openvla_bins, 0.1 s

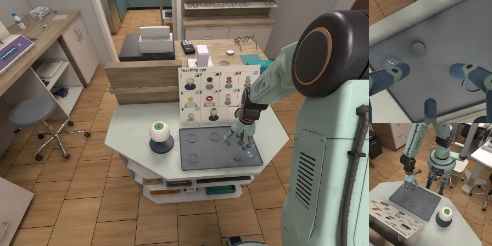R 234 84 749, 0 66 76, -64 -58 50, 58, tips 0 -38 146, 32 18 146, -32 18 146. Base. Camera 718, 0 -65 -76

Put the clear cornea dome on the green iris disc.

144 134 131 128 134 135 107 128 128 128 128 128 128 128 128 128 128 128 128
